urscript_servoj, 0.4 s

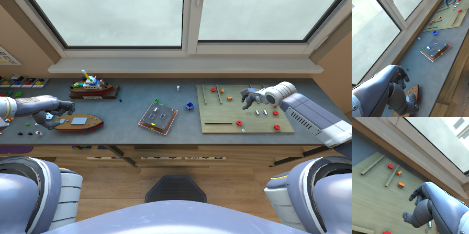R joints 75 76 -98 95 53 -51 38, 526 -375 99, 2 0 -100, 99 -15 2, 19, tips 15 22 124, 15 71 125, 7 43 74, -10 40 66, -21 40 59. L joints 102 64 -59 106 92 -94 -31, 344 419 232, 0 -1 -100, -88 48 0, 21, tips 17 -22 107, 17 -72 108, 6 -43 74, -10 -40 66, -21 -39 60. Torso joints 562. Base. Head 0 57. Camera 102 0 630, 54 0 -84, 0 -100 0
servoj([1.3170, 1.3260, -1.7047, 1.6497, 0.9220, -0.8987, 0.6712]) # right
rq_move(203) # right
set_thumb([0.015, 0.022, 0.124]) # right
set_index([0.015, 0.071, 0.125]) # right
set_middle([0.007, 0.043, 0.074]) # right
set_ring([-0.010, 0.040, 0.066]) # right
set_little([-0.021, 0.040, 0.059]) # right
servoj([1.7815, 1.1201, -1.0268, 1.8532, 1.6030, -1.6369, -0.5363]) # left
rq_move(201) # left
set_thumb([0.017, -0.022, 0.107]) # left
set_index([0.017, -0.072, 0.108]) # left
set_middle([0.006, -0.043, 0.074]) # left
set_ring([-0.010, -0.040, 0.066]) # left
set_little([-0.021, -0.039, 0.060]) # left
set_torso([0.562])
set_base([0.000, 0.000, 0.0000])
set_head([-0.0002, 1.0004])

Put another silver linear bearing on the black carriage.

servoj([1.4054, 1.3472, -1.6812, 1.4009, 1.3029, -0.7582, 0.1065]) # right
rq_move(204) # right
set_thumb([0.015, 0.023, 0.124]) # right
set_middle([0.006, 0.043, 0.073]) # right
servoj([1.7817, 1.1186, -1.0283, 1.8534, 1.6011, -1.6361, -0.5373]) # left
rq_move(200) # left
set_middle([0.006, -0.043, 0.075]) # left
set_ring([-0.010, -0.041, 0.067]) # left
set_little([-0.021, -0.038, 0.059]) # left
set_torso([0.563])
set_base([0.000, 0.000, -0.0002])
